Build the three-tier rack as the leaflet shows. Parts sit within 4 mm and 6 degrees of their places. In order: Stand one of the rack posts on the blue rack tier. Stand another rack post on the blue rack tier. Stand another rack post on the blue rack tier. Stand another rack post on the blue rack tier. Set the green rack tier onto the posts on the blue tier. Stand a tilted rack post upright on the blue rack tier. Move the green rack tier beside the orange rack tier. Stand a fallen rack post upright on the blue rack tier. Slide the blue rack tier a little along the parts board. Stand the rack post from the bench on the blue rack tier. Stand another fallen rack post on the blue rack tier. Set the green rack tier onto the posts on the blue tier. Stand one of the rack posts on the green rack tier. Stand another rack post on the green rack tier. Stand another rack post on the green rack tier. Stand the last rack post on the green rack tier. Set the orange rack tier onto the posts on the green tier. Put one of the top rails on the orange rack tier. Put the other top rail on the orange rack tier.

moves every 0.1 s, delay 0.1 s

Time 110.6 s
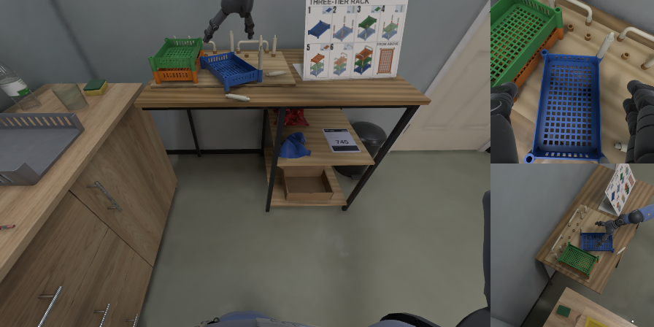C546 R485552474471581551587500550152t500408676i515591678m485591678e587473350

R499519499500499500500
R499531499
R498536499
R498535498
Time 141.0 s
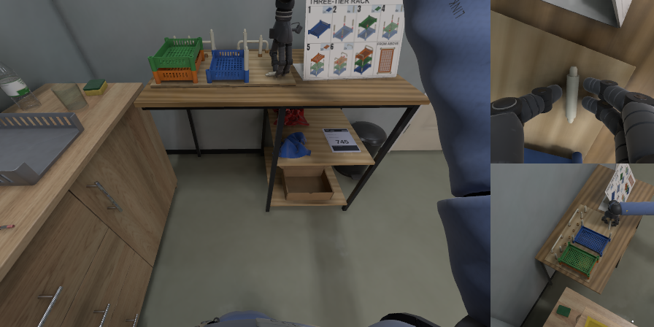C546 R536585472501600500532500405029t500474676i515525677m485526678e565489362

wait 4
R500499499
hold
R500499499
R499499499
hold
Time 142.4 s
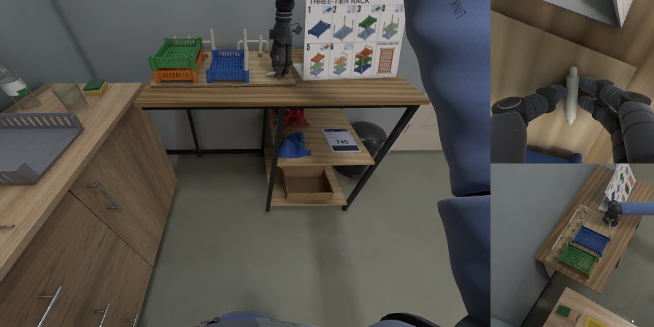C546 R536585472501600500532500405015t500481676i515518678m485518678e566489362

Rt500503498i500499499m500497498
Rt500506497i500496498m500496497
hold
Rt500506498i500495499m500495499
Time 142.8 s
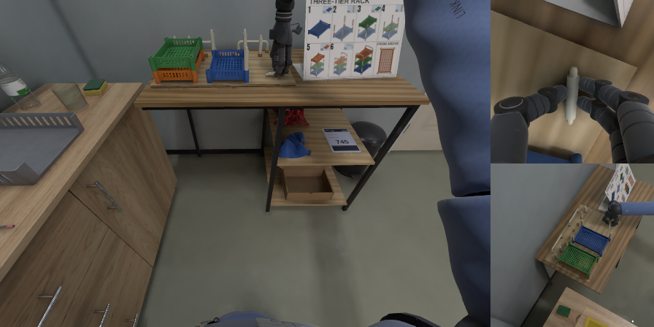C546 R536585472501600500532500405013t500482676i515517677m485517677e566489362

hold
hold
R499495499t500506498i500495498
R499492499
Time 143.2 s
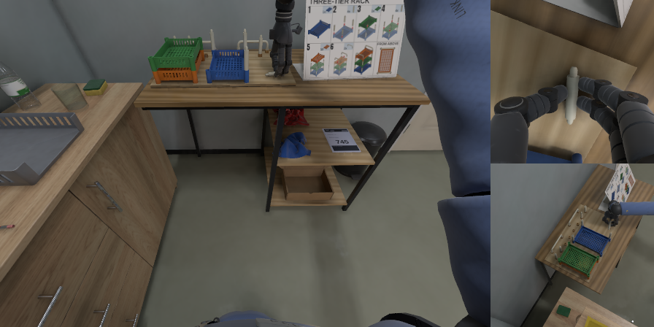C546 R536585472501600500532500405012t500482676i515517678m485517678e566489362

R499491498
R500491498
R500489499
R499488499
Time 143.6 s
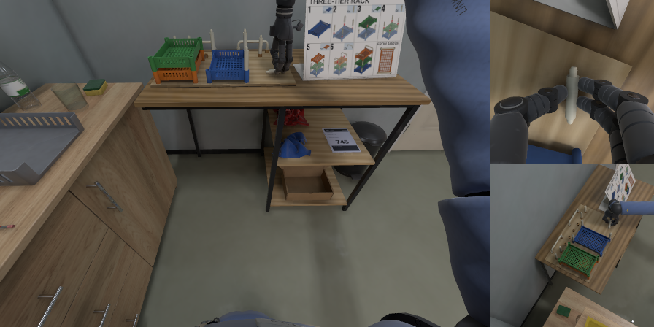C546 R536582472501600500532500405012t500482676i515517677m485517678e565488362

R499486498
R500486498
R500490499
hold
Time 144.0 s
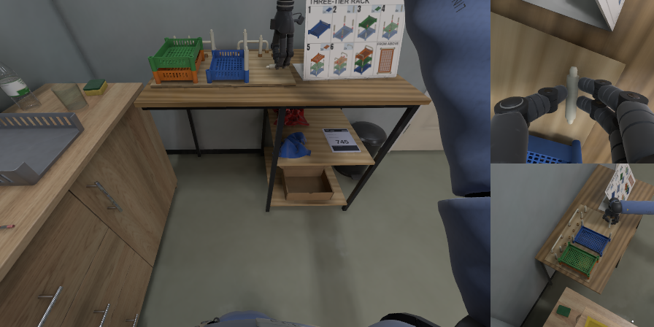C546 R536576472501600500532500405012t500482676i515517677m485517678e563486361

hold
hold
R498490492501499499500
R495481485
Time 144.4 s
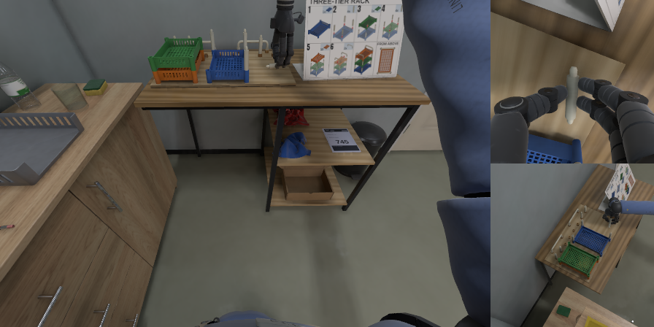C546 R536576472501600500532500405012t500482676i515517677m485517678e562486360

R492474478504496498500
R489474473508493496500
R486475472511491495500
R484479473513489495500
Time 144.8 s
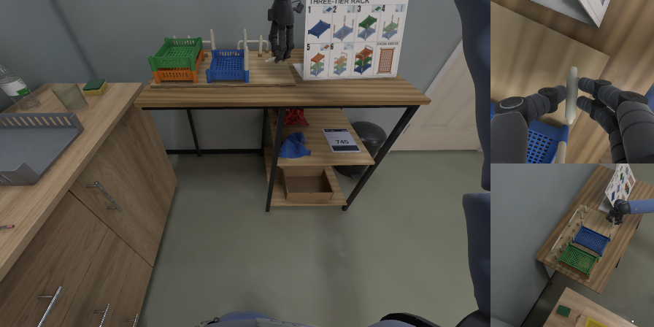C546 R533566463505599509539506408012t500482676i515517677m485517678e571474353

R482482474514488494500
R483483473514489494500e527481479
R483482473514489494500e527488483
R485482474513488495500
